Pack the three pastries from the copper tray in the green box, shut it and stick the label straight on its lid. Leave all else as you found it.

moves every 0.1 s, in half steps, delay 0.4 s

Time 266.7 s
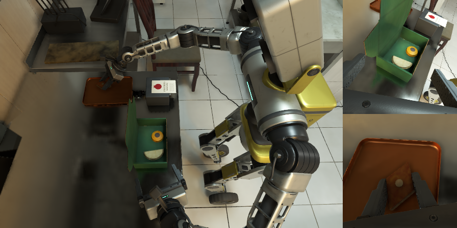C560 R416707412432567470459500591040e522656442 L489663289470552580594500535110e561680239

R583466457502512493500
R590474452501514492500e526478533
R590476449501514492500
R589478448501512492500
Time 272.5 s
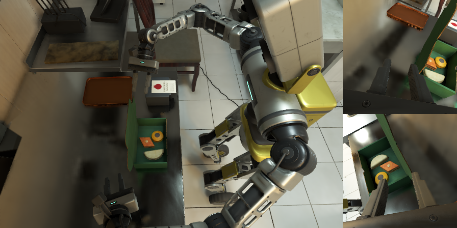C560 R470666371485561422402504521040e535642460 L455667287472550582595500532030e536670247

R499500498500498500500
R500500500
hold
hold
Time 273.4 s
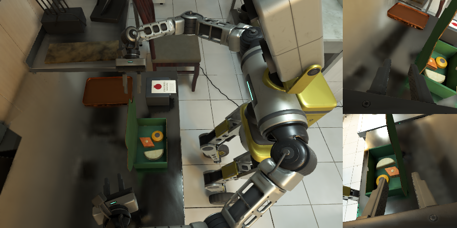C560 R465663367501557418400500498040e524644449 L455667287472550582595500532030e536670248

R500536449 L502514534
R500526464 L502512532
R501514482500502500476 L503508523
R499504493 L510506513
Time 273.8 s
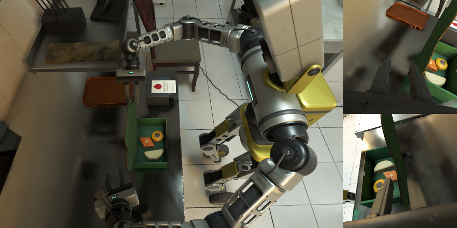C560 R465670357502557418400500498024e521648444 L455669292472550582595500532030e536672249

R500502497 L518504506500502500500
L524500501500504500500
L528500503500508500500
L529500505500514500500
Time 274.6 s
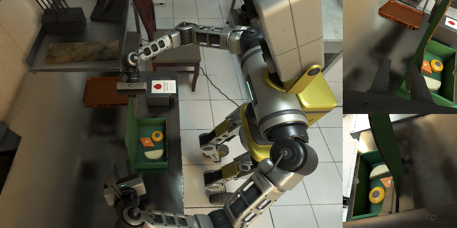C560 R465676349501557418400500499001e519651440 L461672299474550583596500530030e539676251

L511500540500524500500
L505500535500518500500
L498500530500512500500
R500502500501500502500 L493500526500510500500
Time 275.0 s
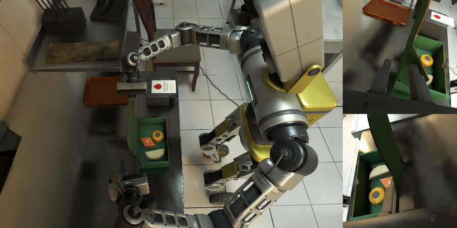C560 R465676349502557418400500497002e519651440 L466672302486550585599500516029e538676251

L487500523500510500486
L488500514
L491502507
hold
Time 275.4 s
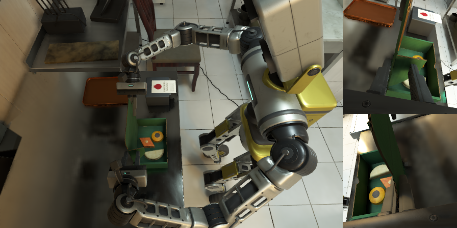C560 R465676349501557418400500499002e519651440 L468672310498550586600500502030e534675255

hold
L498500501500500500484
hold
L500500500
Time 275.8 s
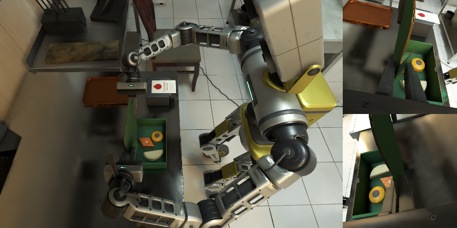C560 R465676349501557418400500499001e519651440 L466672313502550586600500497016e530673258

hold
hold
hold
R500502500500500500529 L500500500502498499506
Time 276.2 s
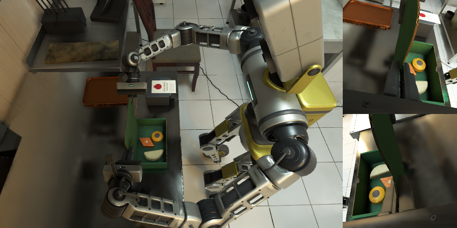C560 R465676349501557418400500499001e519651440 L465672313502550586600500497004e530673258

hold
L500500500500500500500
hold
R503496510500500500504
R508490532
R514488553
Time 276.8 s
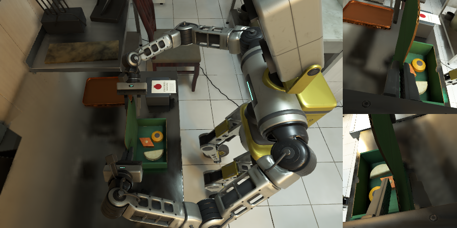C560 R465676349501557418400500499030e519651440 L465672313502550587600500498004e530673258

R520488564
R524492553
R524496527
R527500504
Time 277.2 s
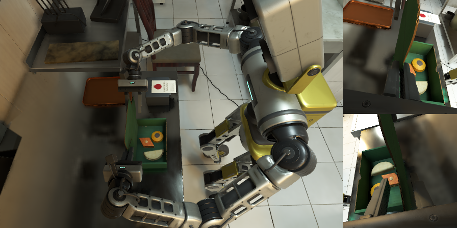C560 R466675354501557418400500499034e521650442 L465672313502550587600500497004e530673258

R531502494 L503500500499498506500
R536502487 L507500499500498513500
R542504479501498502500 L513500500499498518500e523524494
R541506475501498504500 L518502501500498523500
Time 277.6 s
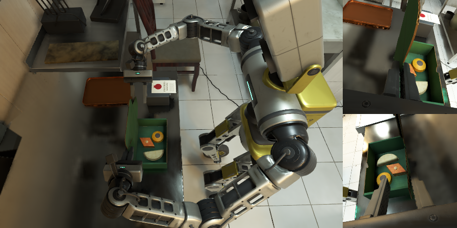C560 R471673362501557418400500499035e527650450 L466672313503550587600500497004e530673258

R536510474e510500510 L522504503500498528500
R532512480498500504500e509498508 L526506500499498534500
R530514489499500506500 L527508502499498537500
R526516497501500504500 L528510503500498538500
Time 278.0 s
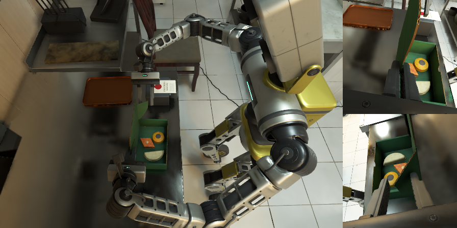C560 R479674359500558418400499499035e530650453 L468672313498550587599510496004e533675257

R524518499501498504500 L528512503500500538500
R524520499499498506500 L527516502499500537500
R524522501499500506500 L526518500500500536500
R521524501499500506500 L524518501500500536500
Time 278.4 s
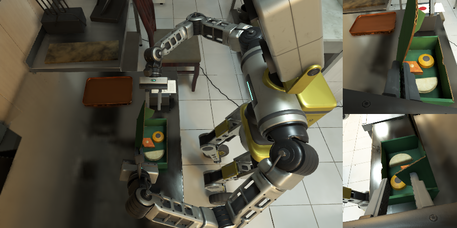C560 R486677356498557418400495499034e532650456 L473673313485548586594535497004e542681254

R518524501 L521518501499500534500e553528509
R512508508501500502503 L518518501498500530500e548524513
R503482520502500503500 L514516502500500526500
R498454520507502505506 L511514501501502520500
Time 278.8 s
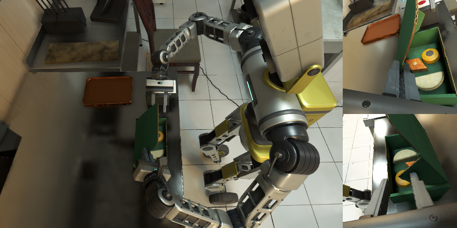C560 R491681356496557418400491499034e536651458 L479676313472542586580560498004e555688252

R493432508511502504500 L508510501500500513500
R489422486514502504505 L503506500499500508500
R488424466514502504500 L500504500
R491442446515502506500
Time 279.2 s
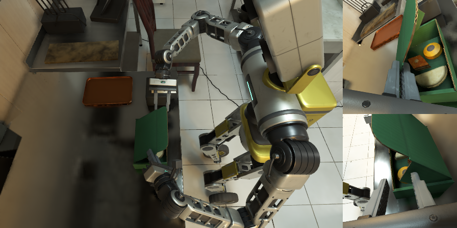C560 R493680359494558419401489499044e539650460 L483680313463535586565576497004e566693254

R494466428515502506500
R499486414515502506500
R499496409515502506500e434474420
R500504410514502504500e440472412
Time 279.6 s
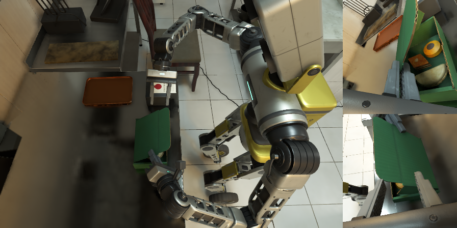C560 R491664354491566425401485499049e533643458 L484681313461533586561579497004e569694255

R501508415514502504500
R501512430508502504500
R500516454504502502500
R504518476502502503500
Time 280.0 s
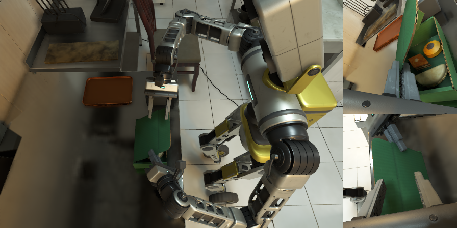C560 R490662336487573433402481498049e518638443 L484681313461533586561579497004e569694255

R513518490501500507500 L500500500
R519520498500500513500
R520526502500500516500
R517530502500500516500
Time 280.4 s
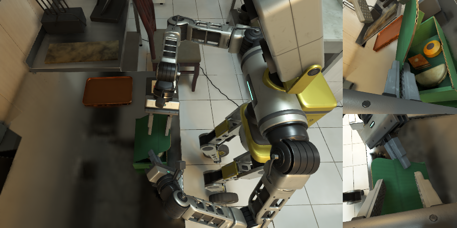C560 R490665323485577438402479499049e510635428 L484681313461533586561579497004e569694255

R511536501501500517503
R506540501499498518503
R500542500499498518500 L499498498501498502500
R494538502501500517500 L500500500501498504500
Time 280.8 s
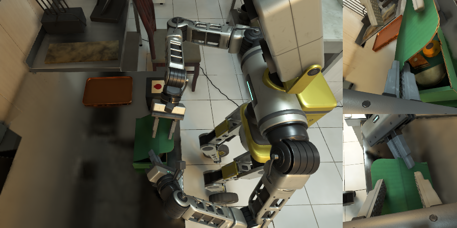C560 R494669322477575438405470499048e510636427 L484681313462534586561579496004e569694255

R487534503501500517500 L503500500502500506500
R483532501501500517500 L503502500501500507500
R480530501500500516500 L506506501500500510500
R484526500500500513500 L508510501501500514500
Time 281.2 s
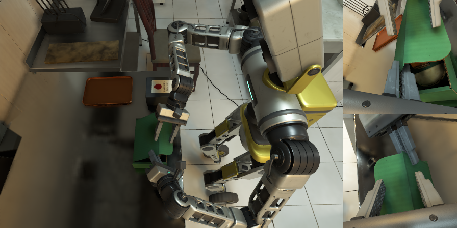C560 R494677322467571438410457499051e511641428 L484682313461534586561579496004e569694255

R488522502 L511514501501500520500
R496520501502500499500 L511516501499502521500
R497518500500500487500e497492500 L510518500499502521500
R497518500501500479500e496488498 L508518501499500521500
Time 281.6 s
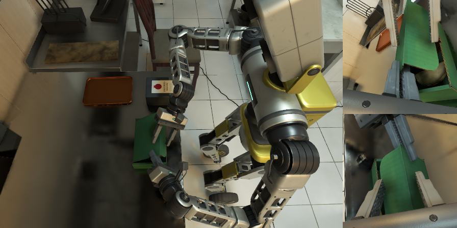C560 R491683322459566437415447499051e512647429 L485682313458531586555583497004e572695255

R498514501500502477500e497490500 L507518499499500521500
R500508500499502480500e498494497 L506514501500502516500
R500506500500500484500 L503508500499502508500
R502502499500500490497 L503504500
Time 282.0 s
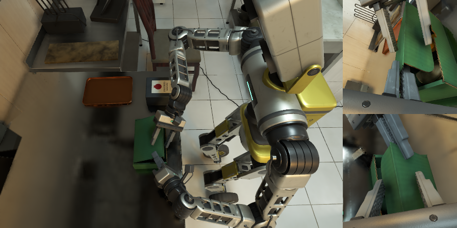C560 R490688322462569438413451498051e512648429 L487686313454523586541591497004e578697258

R500502500501500494500 L501502502498500501500
hold
R500502500 L500500500
hold
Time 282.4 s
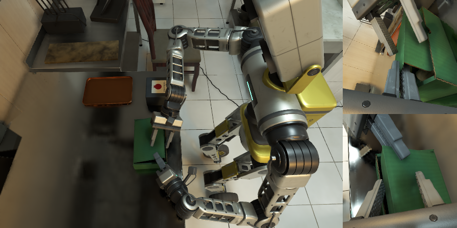C560 R490689322472573438407463499050e512647428 L487688313452519586531595497004e582699261

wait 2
L502502499500500500514
L502504496
L501504489
L500502477
